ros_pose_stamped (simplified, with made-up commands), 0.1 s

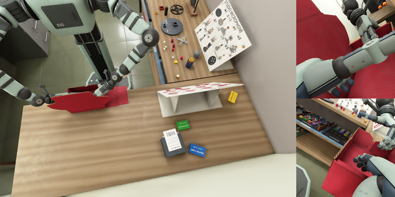R 361 -151 829, -40 8 -91, 7 100 5, 81, tips 13 -31 89, 18 110 89, 3 111 90, -11 111 88. L 415 40 862, 0 -40 -92, -58 75 -33, 46, tips 98 7 41, 18 -52 105, 3 -51 106, -15 -55 101. Base. Camera 830 279 1754, -36 8 -93, 19 98 2
right_pose: {position: {x: 0.3610, y: -0.1510, z: 0.8288}, orientation: {x: -0.028, y: -0.978, z: -0.033, w: 0.205}}
right_gripper: {position: 0.0806}
right_thumb: {thumb_x: 0.0131, thumb_y: -0.0315, thumb_z: 0.0887}
right_index: {index_x: 0.0176, index_y: 0.1102, index_z: 0.0895}
right_middle: {middle_x: 0.0029, middle_y: 0.1107, middle_z: 0.0904}
right_ring: {ring_x: -0.0108, ring_y: 0.1108, ring_z: 0.0881}
left_pose: {position: {x: 0.4147, y: 0.0396, z: 0.8620}, orientation: {x: 0.296, y: -0.933, z: 0.196, w: 0.060}}
left_gripper: {position: 0.0462}
left_thumb: {thumb_x: 0.0984, thumb_y: 0.0070, thumb_z: 0.0409}
left_index: {index_x: 0.0179, index_y: -0.0523, index_z: 0.1053}
left_middle: {middle_x: 0.0029, middle_y: -0.0512, middle_z: 0.1055}
left_ring: {ring_x: -0.0148, ring_y: -0.0551, ring_z: 0.1009}
base: {forward: 0.0000, left: 0.0000, turn_left: 0.000}

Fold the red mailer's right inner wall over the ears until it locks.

right_pose: {position: {x: 0.3652, y: -0.1516, z: 0.8287}, orientation: {x: -0.028, y: -0.984, z: -0.030, w: 0.173}}
right_thumb: {thumb_x: 0.0131, thumb_y: -0.0316, thumb_z: 0.0885}
right_index: {index_x: 0.0175, index_y: 0.1097, index_z: 0.0898}
right_middle: {middle_x: 0.0030, middle_y: 0.1107, middle_z: 0.0903}
right_ring: {ring_x: -0.0107, ring_y: 0.1110, ring_z: 0.0880}
left_pose: {position: {x: 0.4149, y: 0.0398, z: 0.8969}, orientation: {x: 0.295, y: -0.933, z: 0.196, w: 0.060}}
left_gripper: {position: 0.0452}
left_thumb: {thumb_x: 0.0981, thumb_y: 0.0072, thumb_z: 0.0409}
left_index: {index_x: 0.0172, index_y: -0.0519, index_z: 0.1051}
left_middle: {middle_x: 0.0030, middle_y: -0.0508, middle_z: 0.1053}
left_ring: {ring_x: -0.0146, ring_y: -0.0549, ring_z: 0.1009}
base: {forward: 0.0001, left: 0.0000, turn_left: 0.000}
